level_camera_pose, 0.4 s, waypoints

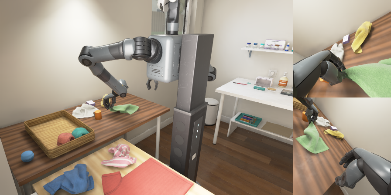R 58 491 1508, 0 100 -1, -94 0 33, 39, tips 17 19 124, 26 75 125, 6 75 125, -15 75 121. L -265 573 1277, -3 100 1, 93 3 -35, 0, tips 16 -42 121, 25 -58 124, 6 -58 124, -13 -55 121. Base. Camera 1378, 1 36 93, 100 -2 0
R515623627500600499406500533039t500500500i500500500m500500500r500500500 L434643569497600501593503465000t500500500i500500500m500500500r500500500 B500500500

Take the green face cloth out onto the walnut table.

Ri500499500 L433647569500600501591501459000t502492497i500506498m500503499
